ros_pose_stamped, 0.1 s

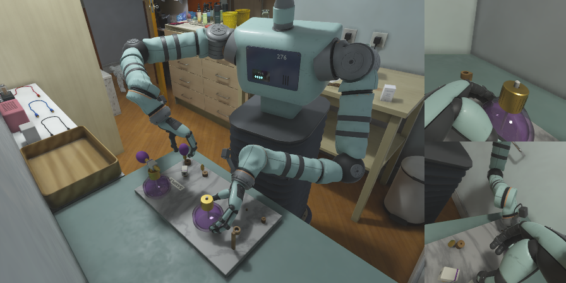R 455 -107 131, 0 0 -100, -20 98 0, 37, tips 12 15 104, 18 64 105, 3 64 105. L 552 62 47, 65 -54 -53, -64 -77 0, 76, tips 13 12 102, 18 -76 106, 4 -78 106. Base. Camera 897 349 591, -65 -51 -57, -59 81 -4
right_pose: {position: {x: 0.4548, y: -0.1067, z: 0.1311}, orientation: {x: 0.100, y: -0.995, z: -0.001, w: 0.000}}
right_gripper: {position: 0.0372}
right_thumb: {thumb_x: 0.0121, thumb_y: 0.0146, thumb_z: 0.1041}
right_index: {index_x: 0.0177, index_y: 0.0644, index_z: 0.1050}
right_middle: {middle_x: 0.0035, middle_y: 0.0643, middle_z: 0.1048}
left_pose: {position: {x: 0.5520, y: 0.0618, z: 0.0475}, orientation: {x: 0.823, y: -0.296, z: 0.456, w: 0.165}}
left_gripper: {position: 0.0764}
left_thumb: {thumb_x: 0.0129, thumb_y: 0.0120, thumb_z: 0.1025}
left_index: {index_x: 0.0175, index_y: -0.0762, index_z: 0.1061}
left_middle: {middle_x: 0.0041, middle_y: -0.0776, middle_z: 0.1061}
base: {forward: 0.0000, left: 0.0000, turn_left: 0.000}

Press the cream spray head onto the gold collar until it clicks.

right_pose: {position: {x: 0.4498, y: -0.1141, z: 0.1156}, orientation: {x: 0.182, y: -0.983, z: -0.002, w: 0.001}}
right_gripper: {position: 0.0371}
right_thumb: {thumb_x: 0.0123, thumb_y: 0.0147, thumb_z: 0.1041}
right_middle: {middle_x: 0.0035, middle_y: 0.0644, middle_z: 0.1047}
left_pose: {position: {x: 0.5523, y: 0.0617, z: 0.0468}, orientation: {x: 0.823, y: -0.296, z: 0.457, w: 0.165}}
left_gripper: {position: 0.0617}
left_thumb: {thumb_x: 0.0121, thumb_y: -0.0150, thumb_z: 0.1065}
left_index: {index_x: 0.0170, index_y: -0.0570, index_z: 0.1060}
left_middle: {middle_x: 0.0043, middle_y: -0.0685, middle_z: 0.1060}
base: {forward: 0.0002, left: 0.0001, turn_left: 0.000}
